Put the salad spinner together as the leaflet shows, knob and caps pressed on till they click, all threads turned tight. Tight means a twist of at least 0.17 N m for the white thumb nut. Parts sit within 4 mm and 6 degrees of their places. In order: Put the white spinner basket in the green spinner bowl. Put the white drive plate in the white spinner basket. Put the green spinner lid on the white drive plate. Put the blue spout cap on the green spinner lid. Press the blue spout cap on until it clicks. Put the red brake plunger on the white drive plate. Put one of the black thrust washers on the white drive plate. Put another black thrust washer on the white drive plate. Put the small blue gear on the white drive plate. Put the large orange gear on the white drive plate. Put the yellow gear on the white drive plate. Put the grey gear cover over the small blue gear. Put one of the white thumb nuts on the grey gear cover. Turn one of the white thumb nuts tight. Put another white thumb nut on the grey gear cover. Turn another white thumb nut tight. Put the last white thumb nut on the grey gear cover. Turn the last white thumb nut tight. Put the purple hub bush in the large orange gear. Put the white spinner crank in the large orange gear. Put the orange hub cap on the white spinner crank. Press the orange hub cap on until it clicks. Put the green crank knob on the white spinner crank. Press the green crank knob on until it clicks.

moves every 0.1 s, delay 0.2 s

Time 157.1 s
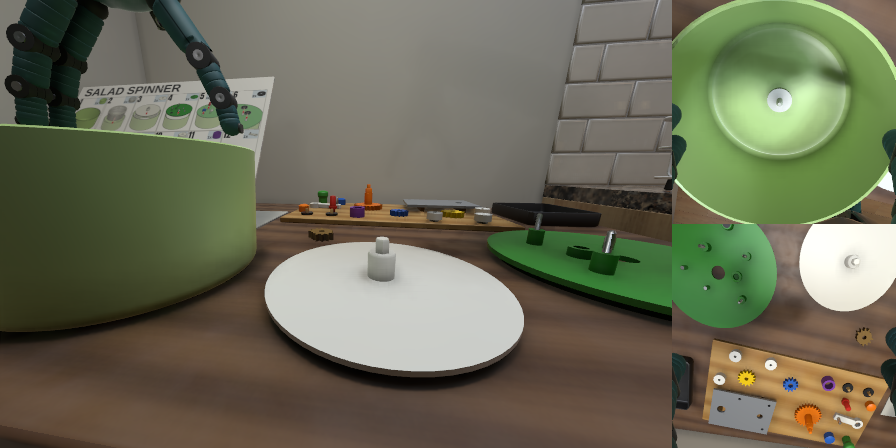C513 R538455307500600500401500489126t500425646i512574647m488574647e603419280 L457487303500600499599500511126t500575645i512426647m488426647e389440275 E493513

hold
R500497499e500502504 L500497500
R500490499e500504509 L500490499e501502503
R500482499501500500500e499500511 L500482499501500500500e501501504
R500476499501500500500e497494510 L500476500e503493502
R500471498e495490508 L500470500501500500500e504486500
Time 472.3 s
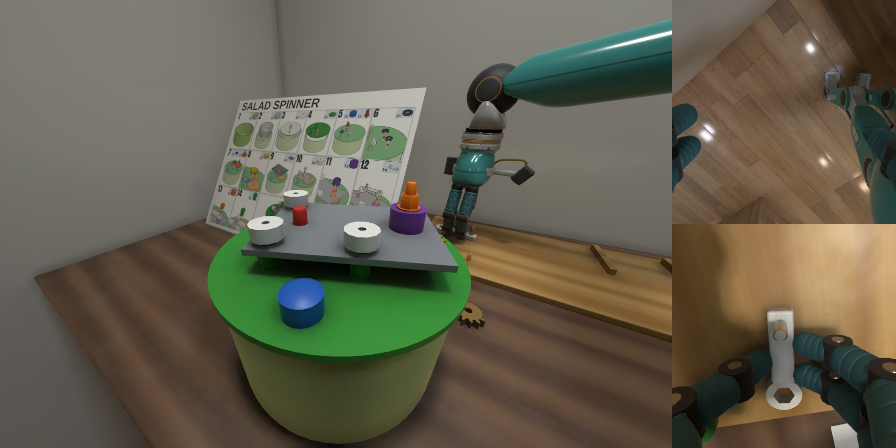C524 R562546350500600500433500426012t500484645i512513646m488513646e608478292 L390478224500600500595500530113t500565646i512436647m488436647e385437151 E482524

R500489498500501500500
R498476496500503500500
R492466487500509500500
R486464474499515500500
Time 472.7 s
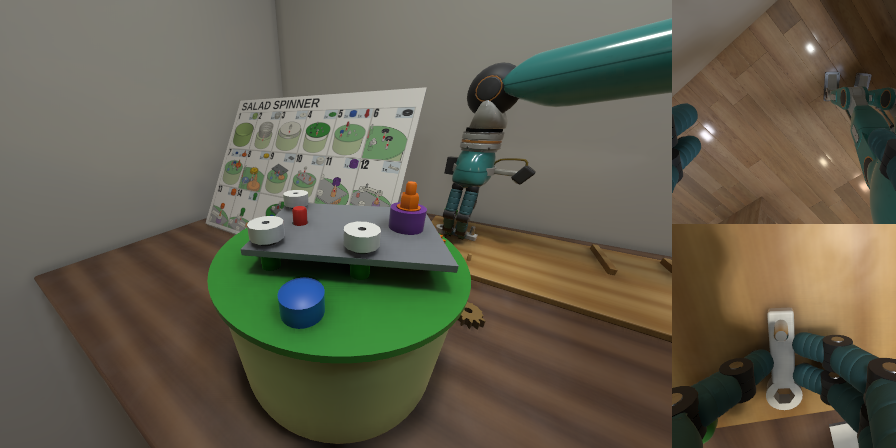C524 R562541349500600501431501428012t500485645i512514646m488513646e609475292 L390477224500600500595500530113t500565646i512436647m488436647e385437151 E482524

R482466466499519500500e508481494
R479471462499523500500e506483495
R477475460499526500500e504487497
R477477459499528500500
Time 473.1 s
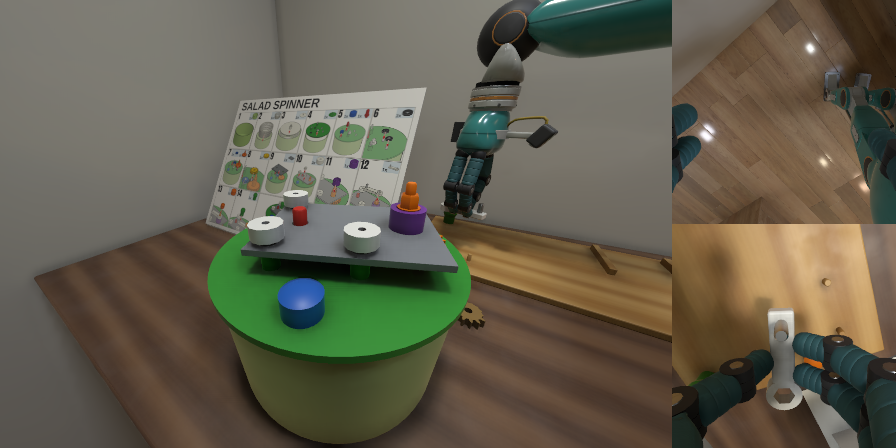C524 R554526336500600501414501450012t500485645i512514646m488513646e612468290 L390478224500600501595500530113t500565646i512436647m488436647e385438151 E482524

R476476459499529500500
R476476459499530500500
R475477459498531501500
R474477461498532501500
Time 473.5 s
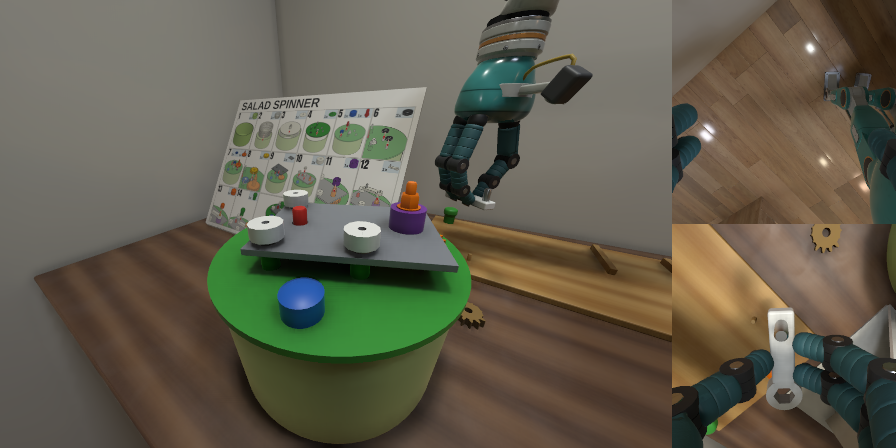C524 R545517320501600501401501485012t500485645i512514646m488513646e612463290 L390477224500600500595500530113t500565646i512436647m488436647e385437151 E482524

R471477463499531500500
R469477464499529500500
R466477468499528500500
R463478471499526500500
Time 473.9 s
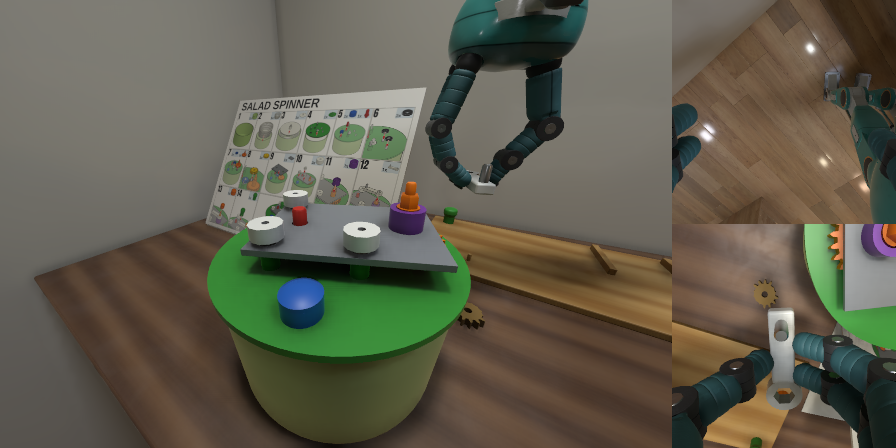C524 R530505301500600501407499537012t500485645i512514646m488513646e603460296 L390478224500600500595500530113t500565646i512436647m488436647e385437151 E482524

R459484474499523500500e455486518
R460492478499519500500
R473505486499513500500
R488515493499508500500
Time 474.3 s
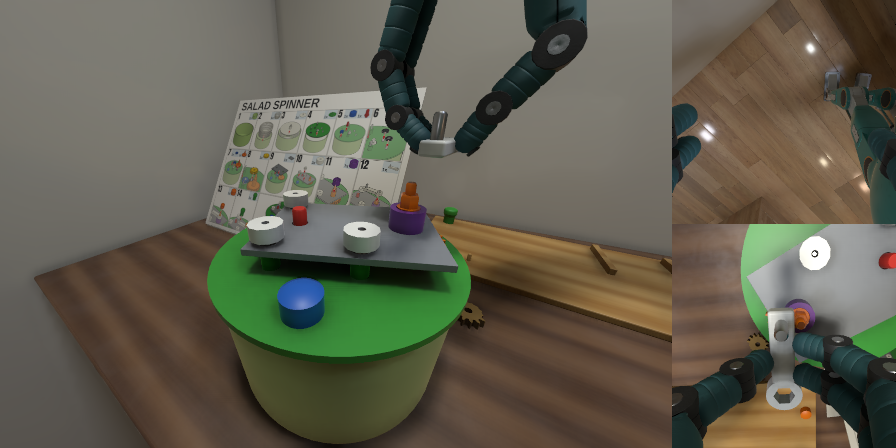C524 R513498290500600501425500566012t500485645i512514646m488513646e584454303 L390478224500600500595500530113t500565646i512436647m488436647e385437151 E482524

R497512498
hold
R500501500
hold
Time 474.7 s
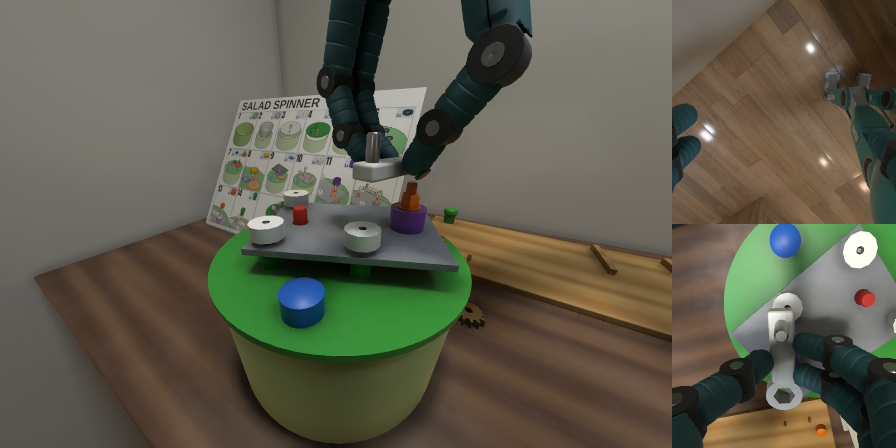C524 R510503288500600500430500571012t500485645i512514646m488513646e581456305 L390477224500600500595500530113t500565646i512436647m488436647e385437151 E482524

hold
R500500500
R500501500501500500500
R500504499503498500500
R500508499503498499500
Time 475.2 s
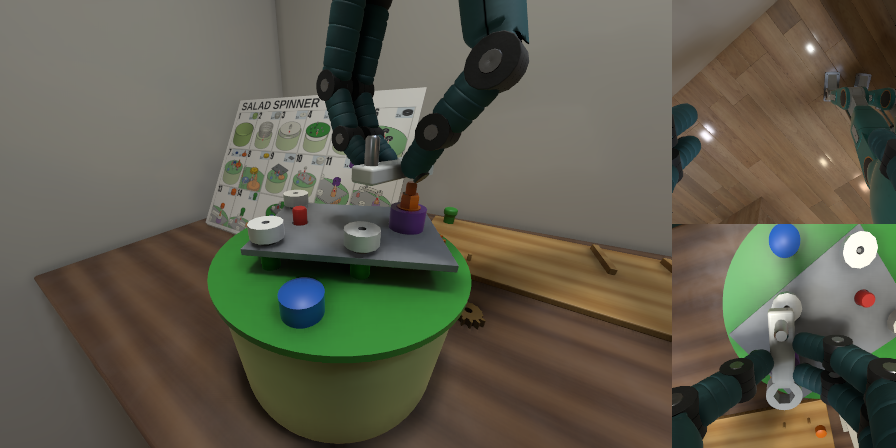C524 R510503288500600500430500571012t500485645i512514646m488513646e581456305 L390477224500600500595500530113t500565646i512436647m488436647e385437151 E482524

R500510500
R500508500
R500504500
R500501500
